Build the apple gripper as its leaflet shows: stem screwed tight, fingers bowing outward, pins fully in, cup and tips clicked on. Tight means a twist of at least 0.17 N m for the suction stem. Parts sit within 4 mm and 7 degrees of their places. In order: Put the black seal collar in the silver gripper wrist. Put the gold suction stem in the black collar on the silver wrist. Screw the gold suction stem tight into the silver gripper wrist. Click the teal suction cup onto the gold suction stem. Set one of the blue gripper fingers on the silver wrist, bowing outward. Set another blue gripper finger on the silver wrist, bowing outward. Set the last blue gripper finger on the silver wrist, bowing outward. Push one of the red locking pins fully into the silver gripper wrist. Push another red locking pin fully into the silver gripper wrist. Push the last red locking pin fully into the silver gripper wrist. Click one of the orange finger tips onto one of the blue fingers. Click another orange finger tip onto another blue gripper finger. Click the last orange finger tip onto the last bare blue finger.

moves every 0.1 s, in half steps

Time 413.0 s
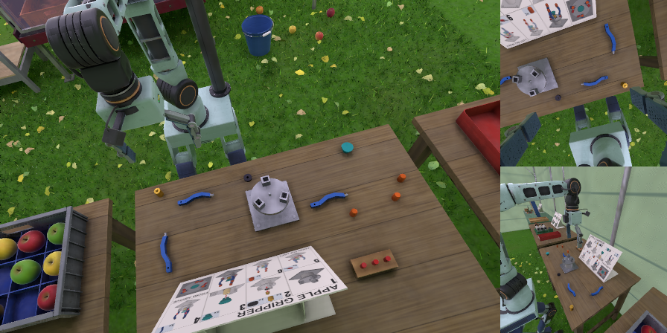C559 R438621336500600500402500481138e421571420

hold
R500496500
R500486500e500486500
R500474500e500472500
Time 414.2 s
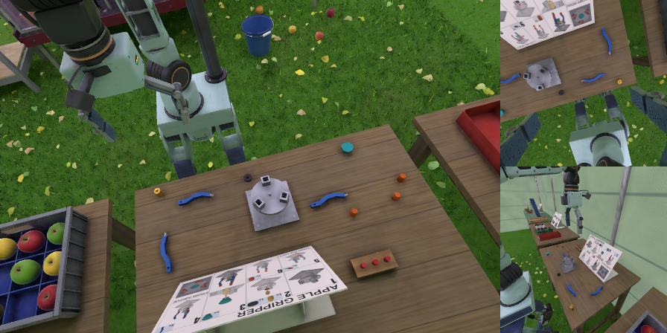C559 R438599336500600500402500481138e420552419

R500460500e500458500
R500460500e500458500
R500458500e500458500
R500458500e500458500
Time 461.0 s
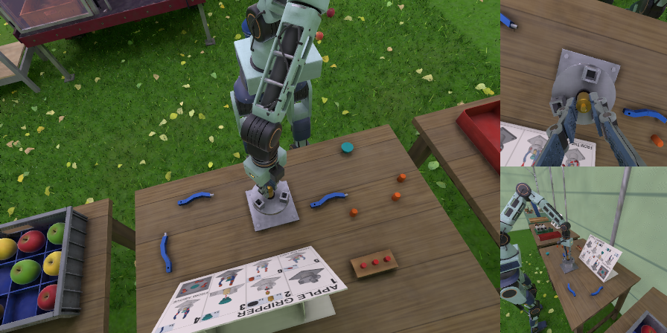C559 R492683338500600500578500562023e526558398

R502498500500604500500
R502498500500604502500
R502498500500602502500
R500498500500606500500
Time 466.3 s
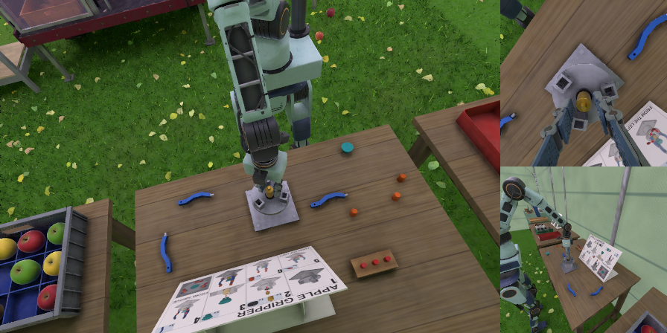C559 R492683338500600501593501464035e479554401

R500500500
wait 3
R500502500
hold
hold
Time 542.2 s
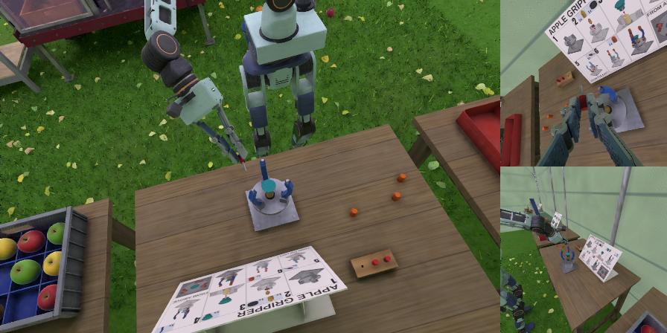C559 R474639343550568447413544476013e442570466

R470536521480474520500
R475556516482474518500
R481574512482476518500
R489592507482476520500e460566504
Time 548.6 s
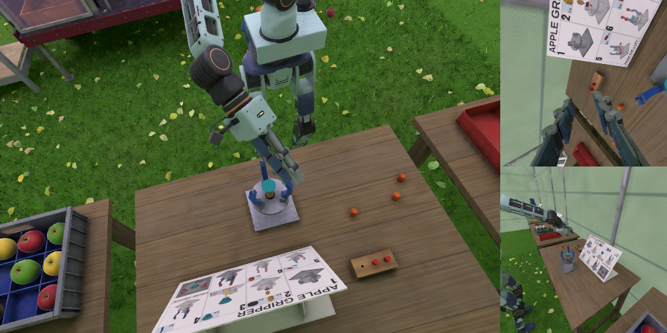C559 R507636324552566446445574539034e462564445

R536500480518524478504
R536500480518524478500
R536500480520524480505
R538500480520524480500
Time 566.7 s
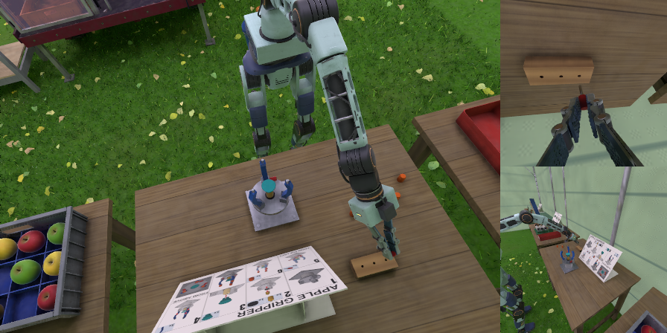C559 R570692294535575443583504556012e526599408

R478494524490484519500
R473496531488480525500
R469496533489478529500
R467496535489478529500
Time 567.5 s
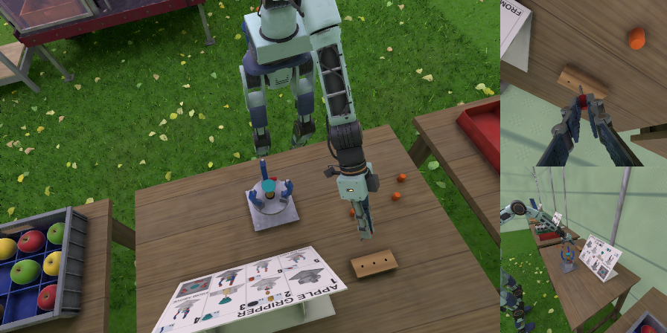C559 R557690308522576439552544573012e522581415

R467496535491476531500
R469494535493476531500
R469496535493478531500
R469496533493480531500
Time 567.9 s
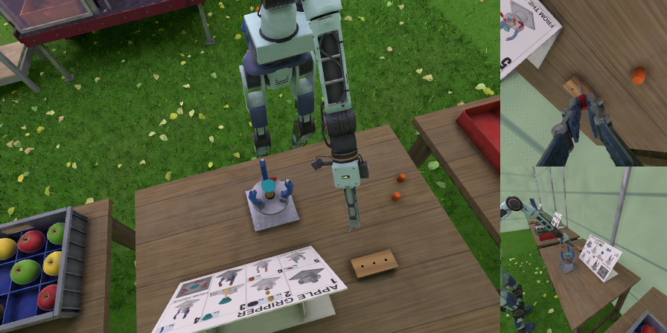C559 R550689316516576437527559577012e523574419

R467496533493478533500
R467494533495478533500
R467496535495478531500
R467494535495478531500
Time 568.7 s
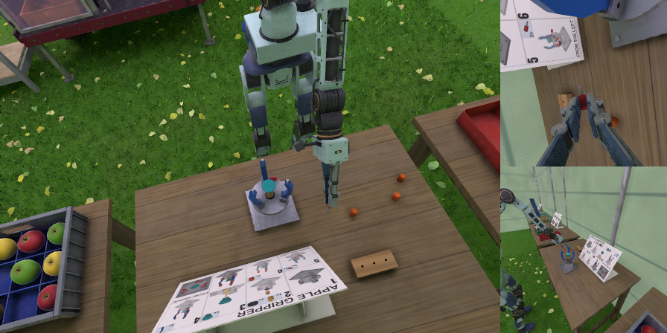C559 R537687330503574433474565571012e533565429

R469496535497478532500e549494527
R469494535497478532500e545496528
R467494533499480534500e543496526
R469496533499480534500e542500524
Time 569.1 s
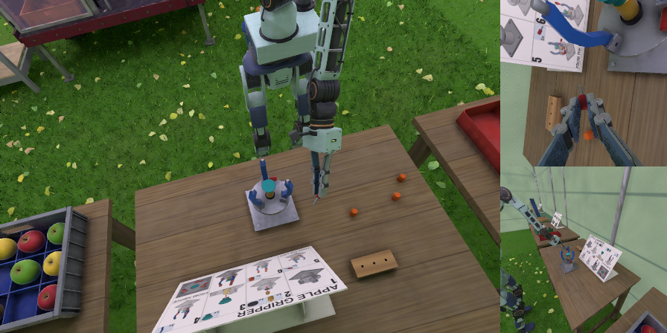C559 R529685338495573431444555562012e542564435

R469496535499480534500e542502524
R469496535499480532500e542504524
R467494533501480534500e544506524
R469494533501480534500e544510524
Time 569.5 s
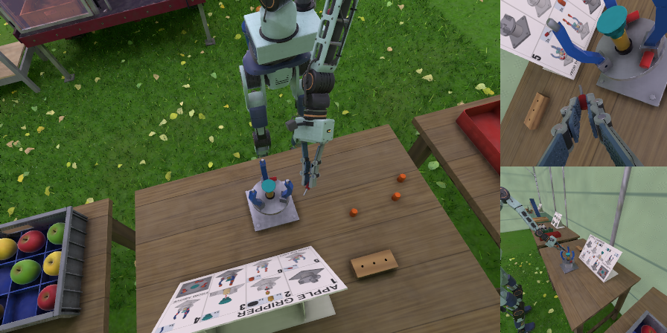C559 R522684345489570430423538551012e550564440

R467494535503480534500e544512524
R467494535503480534500e544516524
R469496533503480534500e544518522
R471498531503482534500e544524520
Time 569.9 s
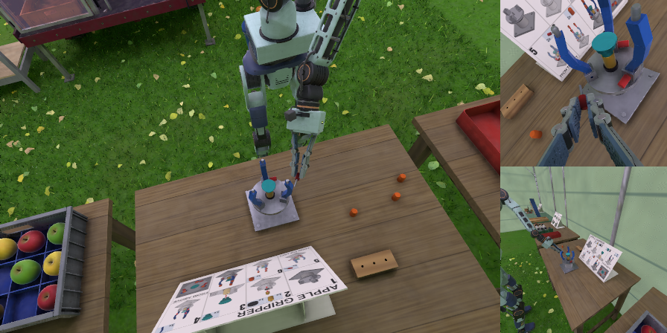C559 R515683353482568429409516538012e559566446

R468508521503482532500e543536506
R469520507502486526500e539548490
R475530492502492516500e526548477
R486530483501496508500e512538475
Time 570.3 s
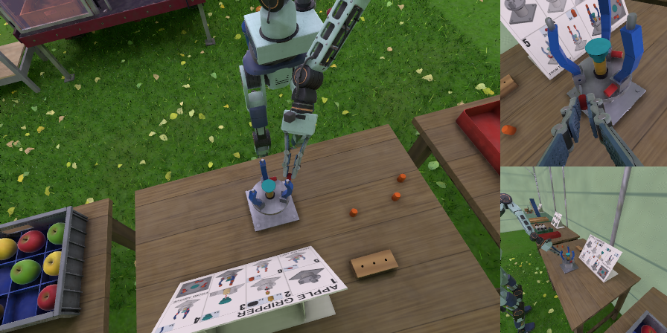C559 R509688354478566428405500530012e566575444

R495520488e502522484
Re499506494
hold
R498500500
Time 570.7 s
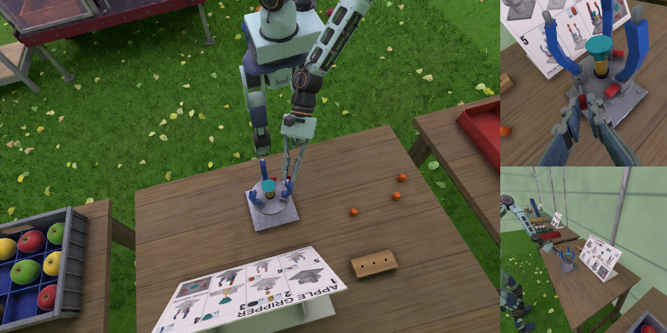C559 R509690353478566428404500529012e567577442

R498500498
R497498490500502500500
R496498482
R494498478500502500500
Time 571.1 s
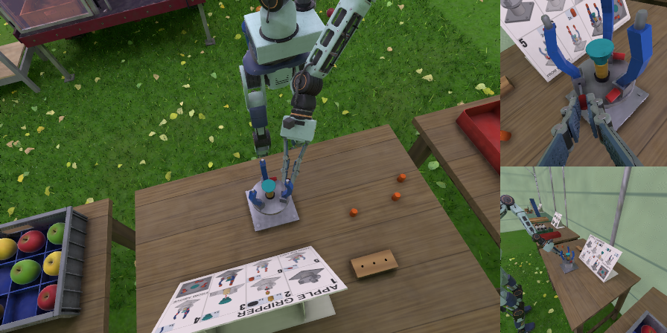C559 R508690350477566428405500531012e566577441

R494500480
R494500480
R492500479
R492500477
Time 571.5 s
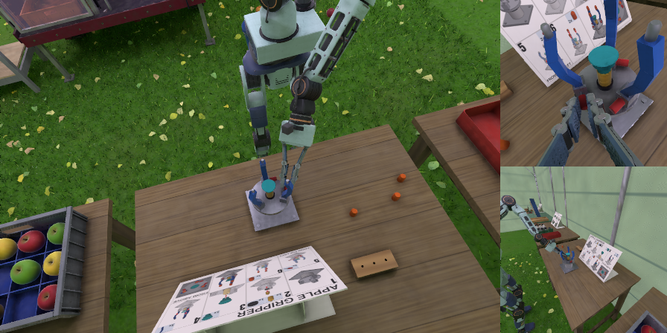C559 R507690345477566428405500531012e564578439

R494500478
R497498486
hold
hold
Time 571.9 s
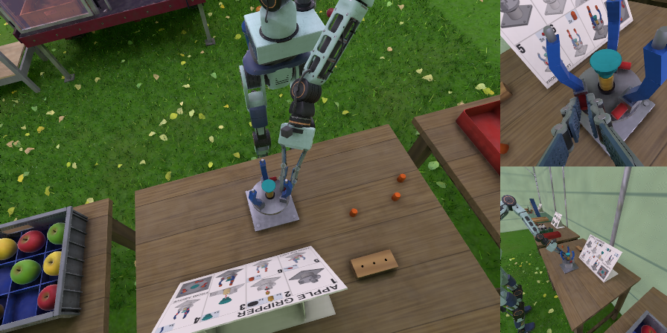C559 R506690344477566429405500531012e562578437

R497498494
hold
R500498496
R500498496498500500514
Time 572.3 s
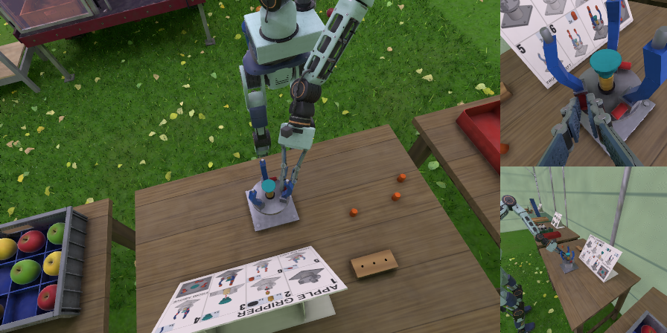C559 R506690344477566429405500531012e562578437

R500498496498500500511
hold
R500500500500500500500
hold
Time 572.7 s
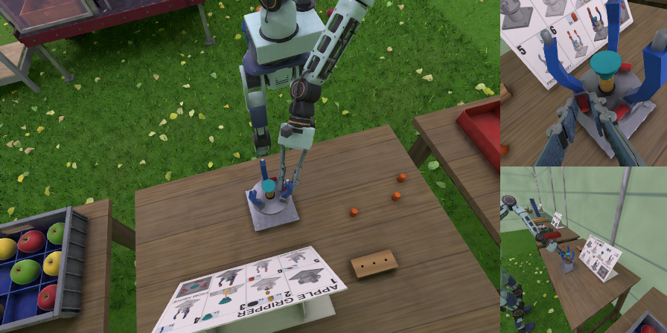C559 R506689343477566428405500531023e562578437

R500502498
hold
hold
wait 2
R507484515
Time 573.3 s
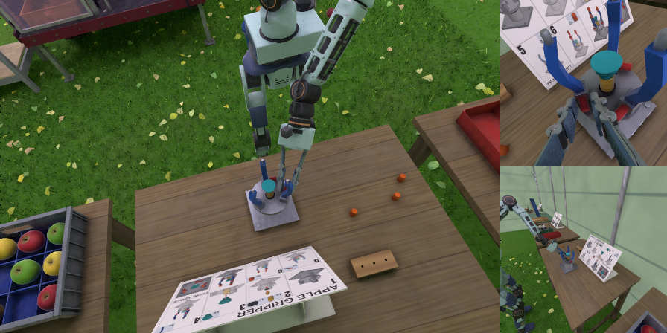C559 R506690343477566428405500531023e562578437

R519472530502500500503
R549472529510496501500
R576484515520490502506
R594496499524486502500
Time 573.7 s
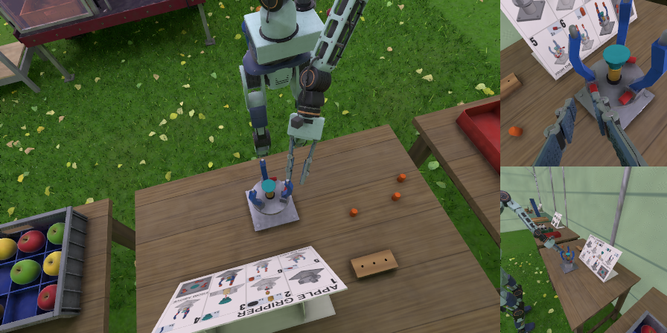C559 R516684349479571433404497527030e561569445

R600502493526486502504
R604504490528484501500
R605504488528482499503
R603504488528482497500
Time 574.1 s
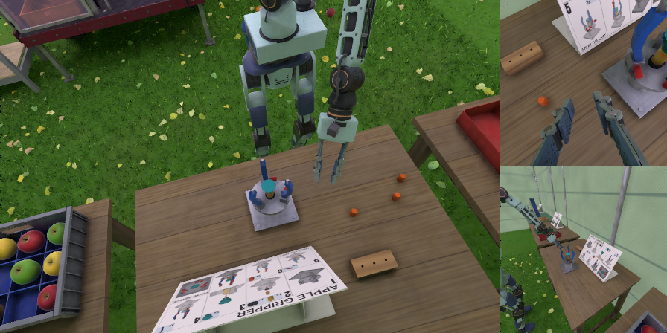C559 R538685347485583446401491515036e552562444

R603504488528482497504
R604504490526482498500
R606504490526480496503
R606506490526480494500
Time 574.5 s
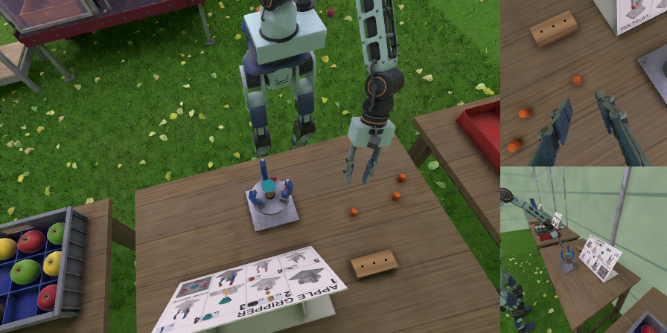C559 R561686345491592462400490499043e545565435

R605506488526480494503
R604506490526480494500
R602510490523480492500
R586528492519484492500
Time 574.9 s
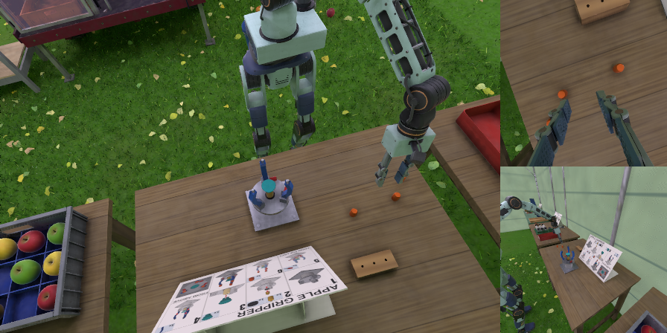C559 R584687343499598479402496483046e545578425

R564544492514488495500
R539548492508492495500
R518540496502496496505
R502522498
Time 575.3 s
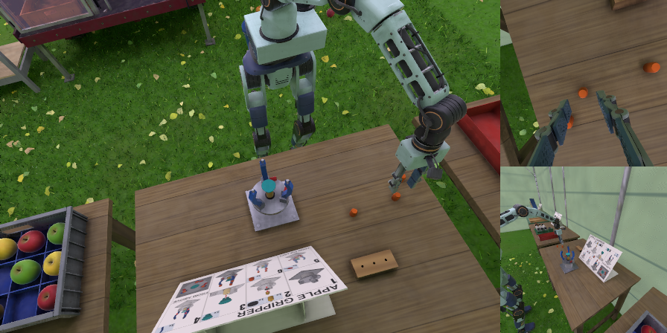C559 R593696342503599487403500477048e548591419

hold
R500500500500500500497
hold
hold
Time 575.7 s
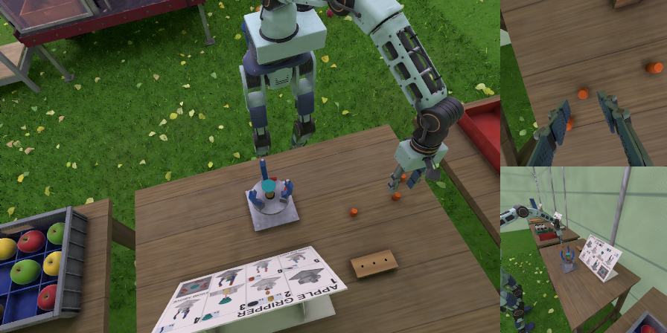C559 R593697342503599486403500477048e548591419

hold
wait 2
R500522496500500500493
R501544494500500500489
R501554494
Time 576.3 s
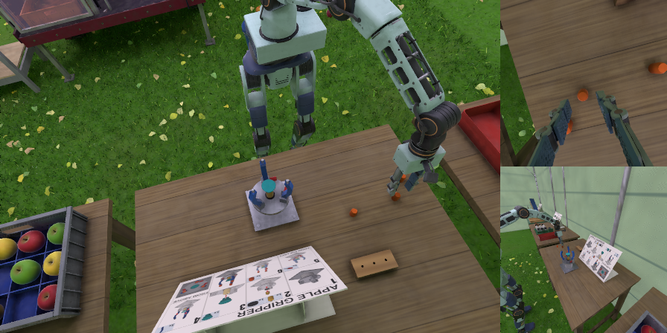C559 R593701341503599487403500477040e549595418

R503550494
R503542494
R502534496
R500520498
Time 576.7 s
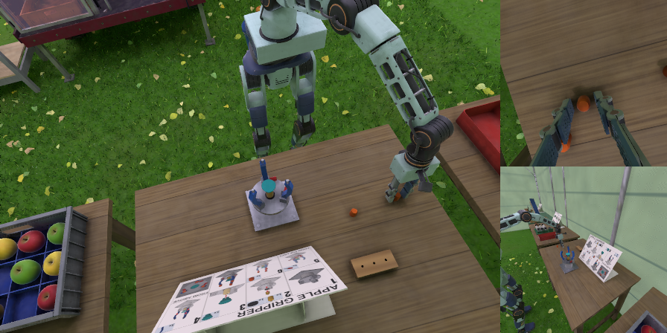C559 R594710340503599487403500477037e550602416

hold
R500500500
R500500500500500500463
R500500500
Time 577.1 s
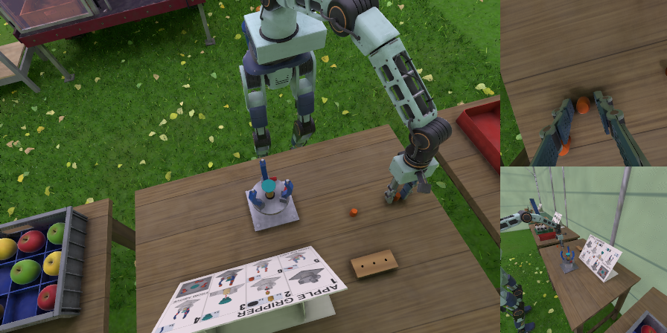C559 R594712340503599486403500477035e550602416

hold
hold
hold
hold
R500498500
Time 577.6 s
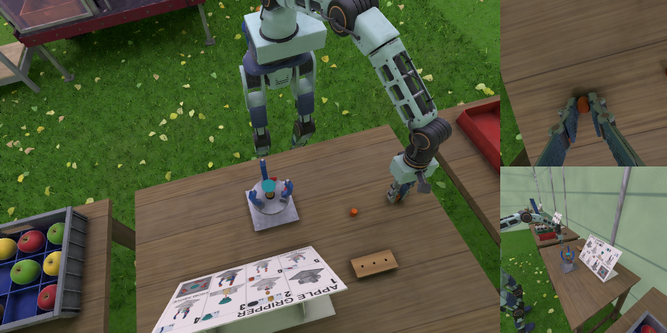C559 R594712340503599486403500477019e550602416

R500486500
R500470500
R500458500
R500452500
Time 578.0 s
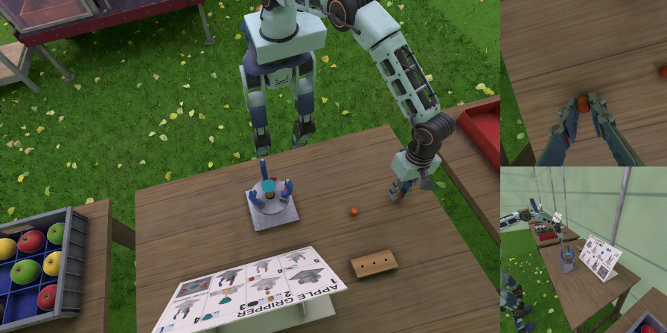C559 R594707340503599486403500477019e549599417

R500460500
R500472500
hold
R500496500
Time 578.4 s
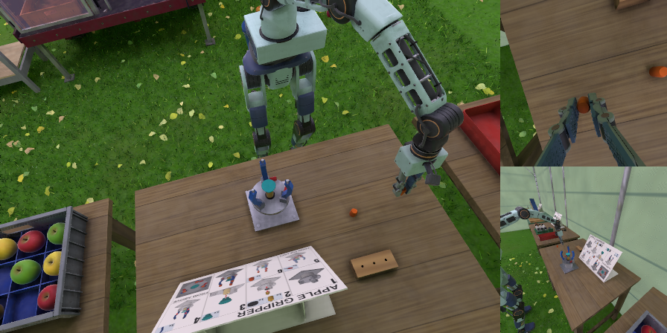C559 R594699340503599486403500477019e549595418

hold
hold
R482488498500502500500
R462476498500504500500
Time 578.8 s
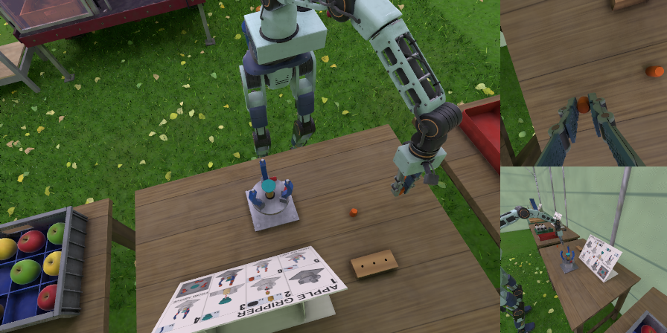C559 R591698340503599486403500478019e548594418

R439460496500506500500
R423452497500506500500
R417446496502506500500
R413446496502506500500e444450507
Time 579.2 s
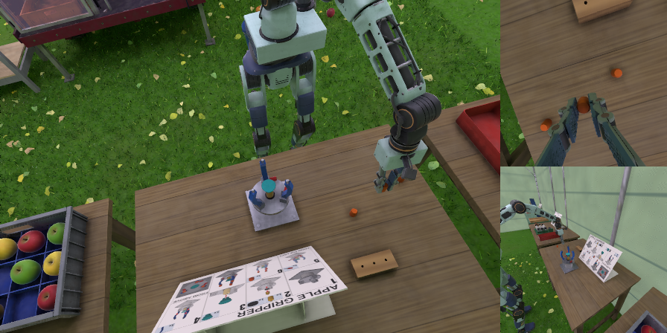C559 R574687339503599486402500482019e539582420

R413446496502506500500e445454509
R415446496500508500500e451458513
R415444496500508502500
R413444496502506502500
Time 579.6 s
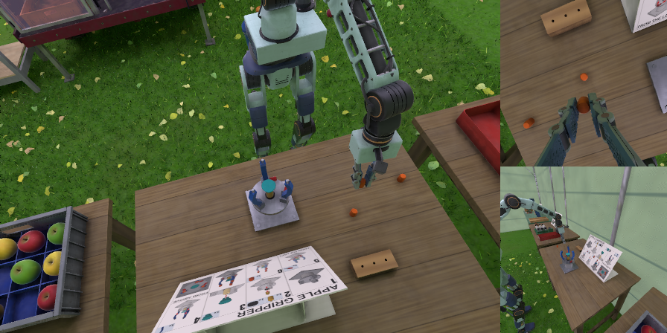C559 R558677338502599485401500487019e528572423

R413446494502506500500
R413448494502508500500
R413446496500508500500
R415444496500506500500
